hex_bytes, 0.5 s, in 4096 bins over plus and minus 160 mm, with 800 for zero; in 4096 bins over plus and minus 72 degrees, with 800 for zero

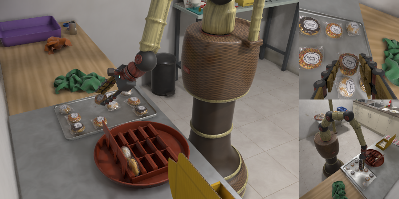R -201 681 1116, -66 71 26, -24 -53 81, 45. Base. Camera 778, -1 53 85, 100 1 0

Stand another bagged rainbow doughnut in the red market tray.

96C4A95C58BC9D91CBA93800800800
